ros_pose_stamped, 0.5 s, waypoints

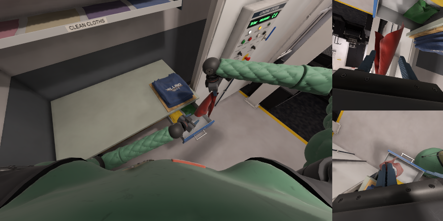R 601 -323 1106, -12 -41 -90, -96 28 0, 2. L 492 -196 970, 61 -66 -43, 73 68 0, 60. Base. Head 0 58. Camera 130 -4 1665, 52 0 -85, 0 -100 0
right_pose: {position: {x: 0.6009, y: -0.3230, z: 1.1059}, orientation: {x: 0.585, y: -0.781, z: 0.131, w: 0.175}}
right_gripper: {position: 0.0020}
left_pose: {position: {x: 0.4924, y: -0.1959, z: 0.9704}, orientation: {x: 0.337, y: 0.776, z: -0.214, w: 0.489}}
left_gripper: {position: 0.0597}
base: {forward: 0.0000, left: 0.0000, turn_left: 0.000}
head: {pan: -0.002, tilt: 1.013}

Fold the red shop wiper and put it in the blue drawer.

right_pose: {position: {x: 0.6030, y: -0.3266, z: 1.1061}, orientation: {x: 0.465, y: -0.859, z: 0.102, w: 0.185}}
right_gripper: {position: 0.0030}
left_pose: {position: {x: 0.4920, y: -0.1954, z: 0.9272}, orientation: {x: 0.348, y: 0.785, z: -0.209, w: 0.468}}
head: {pan: -0.003, tilt: 1.010}
